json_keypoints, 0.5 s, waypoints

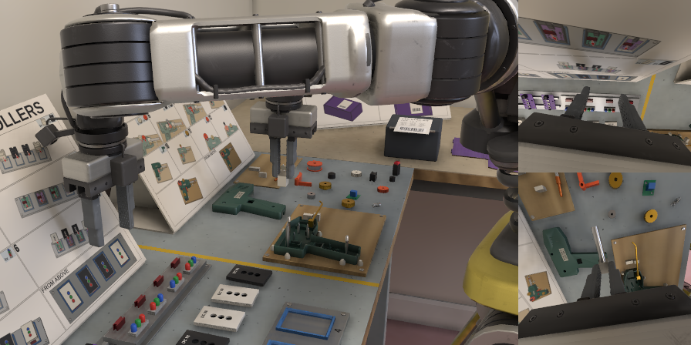R 421 -84 86, 1 -1 -100, -95 -31 0, 15. L 475 278 100, 0 0 -100, 11 -99 0, 52. Base. Camera -163 810 495, 54 -76 -36, -82 -58 -1
{"right": {"points": [420.1, -82.6, 205.7, 437.5, -78.7, 85.7, 404.1, -89.6, 85.7]}, "left": {"points": [475.0, 278.3, 219.8, 478.5, 242.2, 99.8, 470.8, 314.2, 99.8]}, "base": [0.0, 0.0, 0.000]}

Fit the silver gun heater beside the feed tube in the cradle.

{"right": {"points": [348.1, -36.6, 178.7, 361.8, -32.9, 58.7, 334.0, -41.3, 58.8]}, "left": {"points": [474.9, 278.3, 220.1, 478.5, 242.2, 100.1, 470.7, 314.3, 100.1]}, "base": [-0.2, 0.0, 0.000]}
